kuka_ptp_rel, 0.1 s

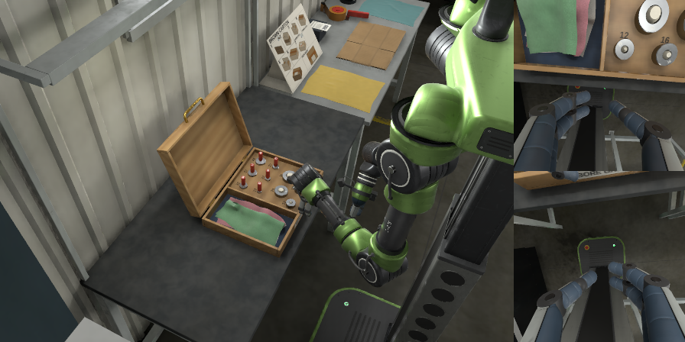R joints -39 -37 130 34 -64 121, 202 -46 143, 6 6 -100, 0 -100 -6, 16, tips 0 -12 146, 12 21 147, -12 21 147. L joints -33 -7 103 36 -74 119, 358 -39 109, 1 -3 -100, 0 -100 3, 26, tips 0 22 146, 12 -21 146, -12 -21 147. Torso joints 812. Base. Camera 66 947 1357, 31 -62 -73, -89 -45 0

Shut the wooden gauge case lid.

R: PTP_REL {A1 -0.54, A2 -0.51, A3 0.30, A4 -0.21, A5 0.60, A6 0.27}
R: GRIP(16.4)
L: PTP_REL {A1 -0.39, A2 -0.35, A3 0.51, A4 -0.26, A5 0.18, A6 0.34}
L: GRIP(26.1)
SET_base({forward 0.6, left 0.1, turn_left 0.00})
